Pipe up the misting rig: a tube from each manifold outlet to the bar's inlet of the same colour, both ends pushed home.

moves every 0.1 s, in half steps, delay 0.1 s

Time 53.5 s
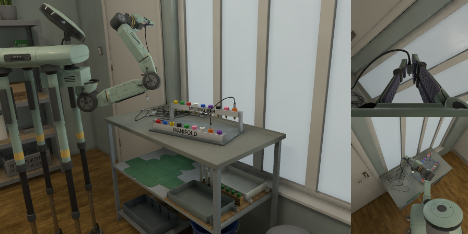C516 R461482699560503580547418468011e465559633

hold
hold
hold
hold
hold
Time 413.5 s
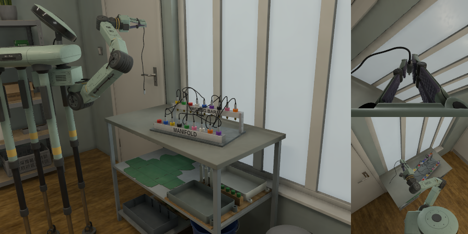C516 R450482705588504547529418451011e430530609

hold
hold
hold
hold
hold
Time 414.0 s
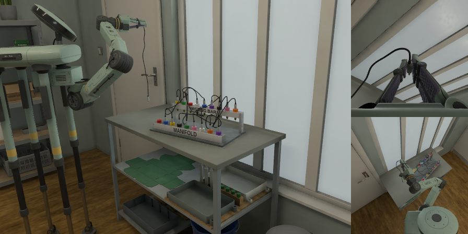C516 R450482705588504547529418451011e430530609

hold
hold
hold
hold
hold
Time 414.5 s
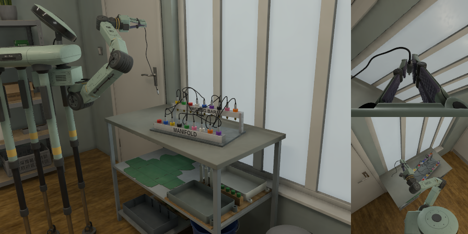C516 R450482705588504547529418451011e430530609

hold
hold
hold
hold
hold
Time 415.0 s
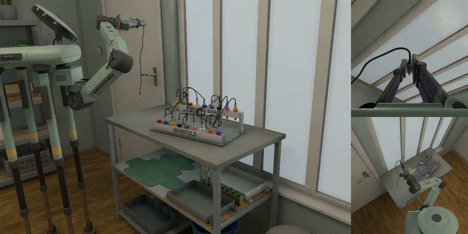C516 R450482705588504547529418451011e430530609

hold
hold
hold
hold
hold
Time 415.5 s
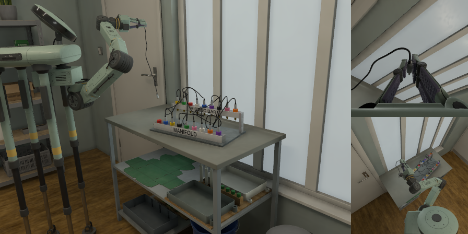C516 R450482705588504547529418451011e430530609

hold
hold
hold
hold
hold
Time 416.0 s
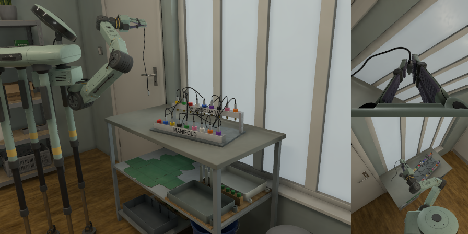C516 R450482705588504547529418451011e430530609

hold
hold
hold
hold
hold
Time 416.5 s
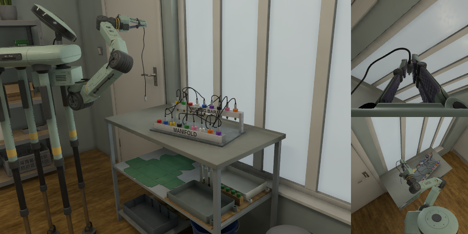C516 R450482705588504547529418451011e430530609

hold
hold
hold
hold
hold
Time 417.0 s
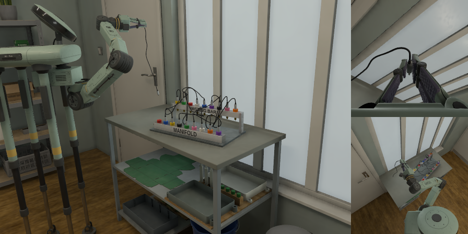C516 R450482705588504547529418451011e430530609

hold
hold
hold
hold
hold
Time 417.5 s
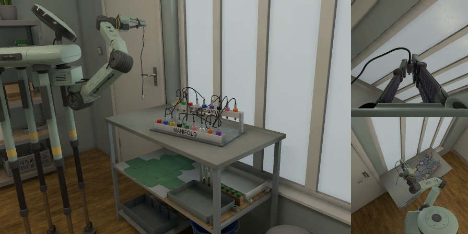C516 R450482705588504547529418451011e430530609

hold
hold
hold
hold
hold
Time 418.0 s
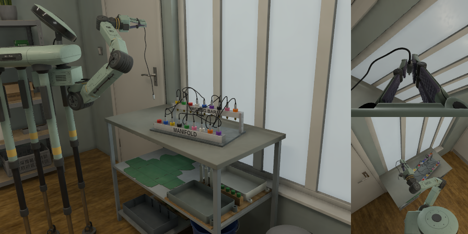C516 R450482705588504547529418451011e430530609

hold
hold
hold
hold
hold
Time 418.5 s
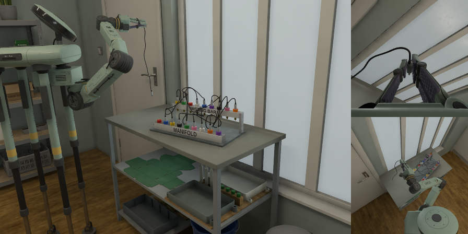C516 R450482705588504547529418451011e430530609

hold
hold
hold
hold
hold
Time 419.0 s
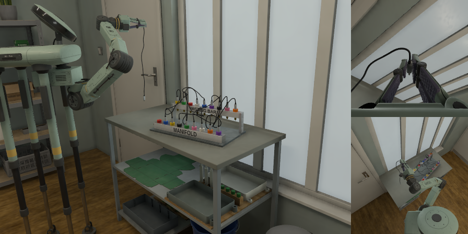C516 R450482705588504547529418451011e430530609

hold
hold
hold
hold
hold
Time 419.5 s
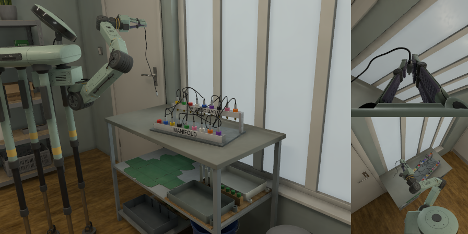C516 R450482705588504547529418451011e430530609

hold
hold
hold
hold
hold
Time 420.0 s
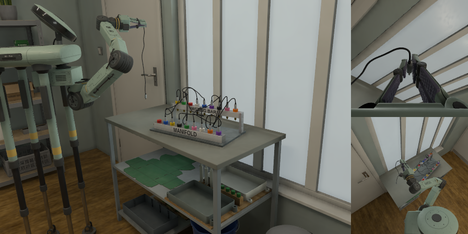C516 R450482705588504547529418451011e430530609

hold
hold
hold
hold
hold
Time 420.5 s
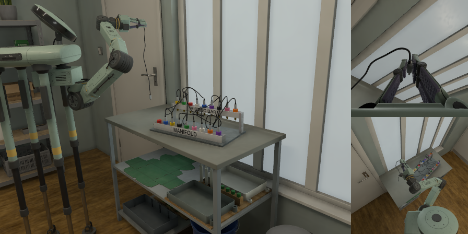C516 R450482705588504547529418451011e430530609

hold
hold
hold
hold
hold
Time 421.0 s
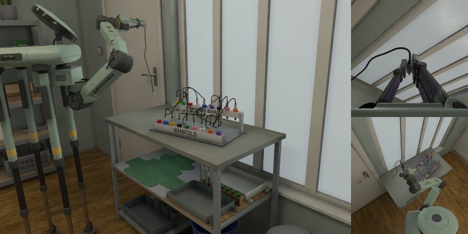C516 R450482705588504547529418451011e430530609

hold
hold
hold
hold
hold
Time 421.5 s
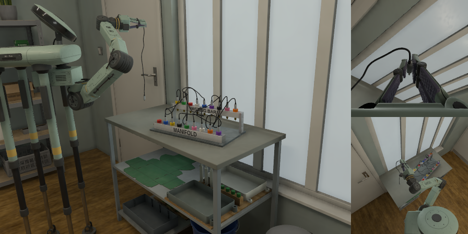C516 R450482705588504547529418451011e430530609

hold
hold
hold
hold
hold
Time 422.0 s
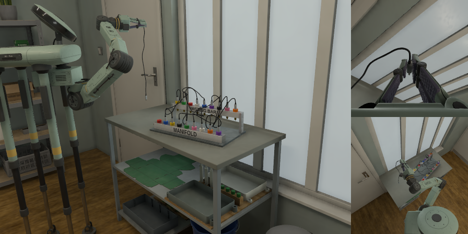C516 R450482705588504547529418451011e430530609

hold
hold
hold
hold
hold
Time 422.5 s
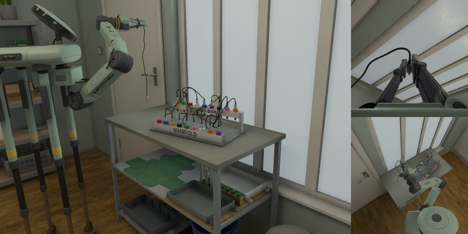C516 R450482705588504547529418451011e430530609

hold
hold
hold
hold
hold
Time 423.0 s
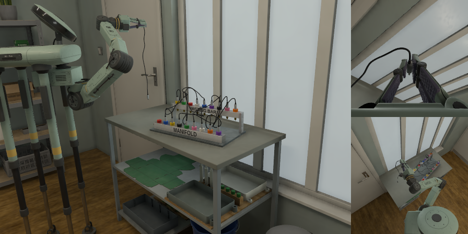C516 R450482705588504547529418451011e430530609

hold
hold
hold
hold
hold
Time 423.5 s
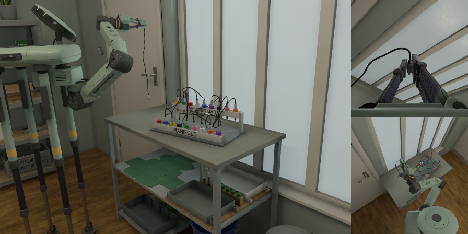C516 R450482705588504547529418451011e430530609

hold
hold
hold
hold
hold
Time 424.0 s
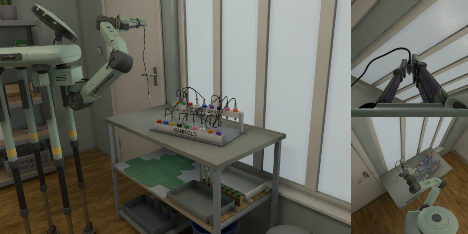C516 R450482705588504547529418451011e430530609

hold
hold
hold
hold
hold
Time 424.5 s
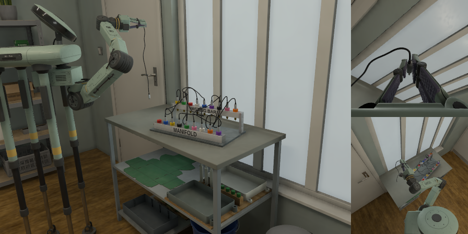C516 R450482705588504547529418451011e430530609

hold
hold
hold
hold
hold
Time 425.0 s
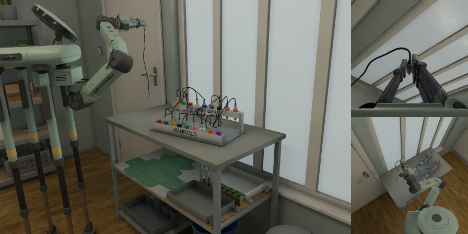C516 R450482705588504547529418451011e430530609

R486520505
R469544511
R449574514497492503500
R441594514496484507500e523534497
R456612495495478513500e534566486
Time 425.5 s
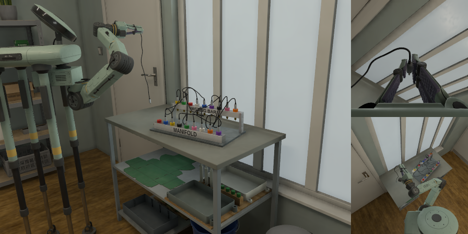C516 R440496708586506551533418453011e433533609

R477622476491474520500e539596466
R506618444487474528500e534624447
R525602422484478533500e521632439
R539590407483482537500
R546580398480488538500e471596417
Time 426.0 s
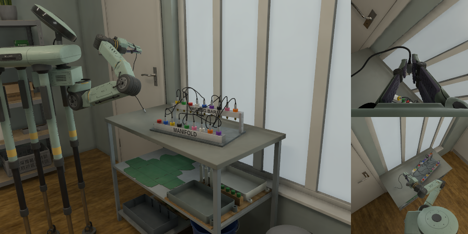C516 R441523695571527565558424469011e439558599

R549576395478494540500e455570415
R546578396481498536500e437554412
R542586405492500533500e444576426
R537592408507502531500e444610445
R532598413527502525500e413646442
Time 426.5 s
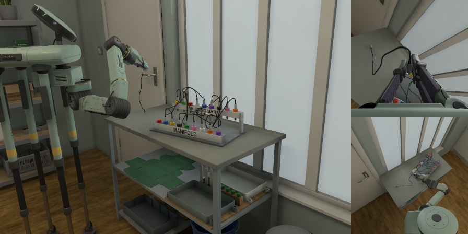C516 R453547666552556564582447479011e425587575

R529598416543502519500e369664437
R523592421552500515500e348666458
R523592421558500516500e343666492
R526590428558500516500e378662542
R528594429556502516500
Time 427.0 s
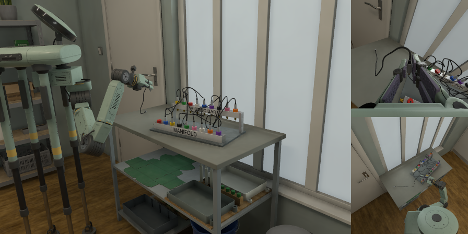C516 R460572645546527585588475460011e389632571

R528602435550500516500
R529606439544500515500
R531602450533500510500
R527588467517500506500
R521560491505500503500
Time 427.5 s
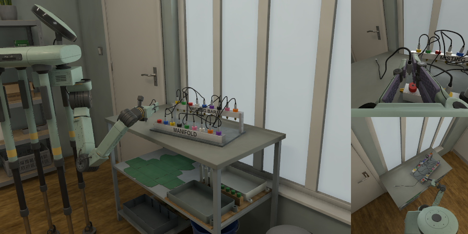C516 R467598631544500590590499456011e376659597

R516534512
R510516517
R505506512
R503502505
hold
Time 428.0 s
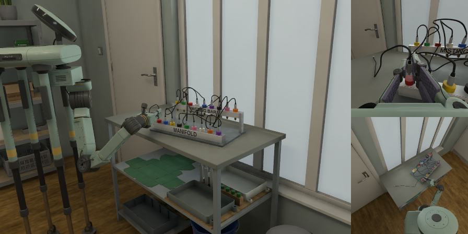C516 R470603633544500590590500456011e376661600

hold
hold
hold
R500506500502500499500
R499512498503500497500
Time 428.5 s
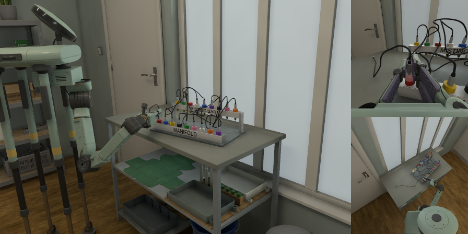C516 R470604633544500590590500456011e377661600

R499514498503500497500
R500512500500500498500
R502514500
R502518500498500501500
R502522500497500503500
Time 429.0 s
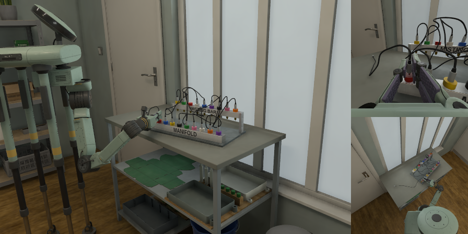C516 R470607633545497589589498455011e376663604

R504526501495500505500
R504528501492498506500
R506532501
R506532501492498508500
hold
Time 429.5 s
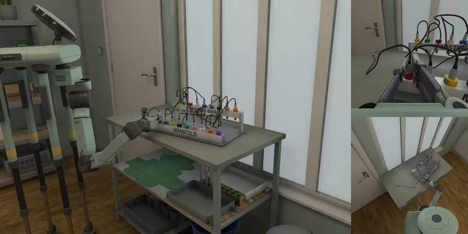C516 R470608633544497590590498456011e375663605

R504516501495500505500
R502510500497500503500
R500504500500500502500
R500498500500500500500
hold
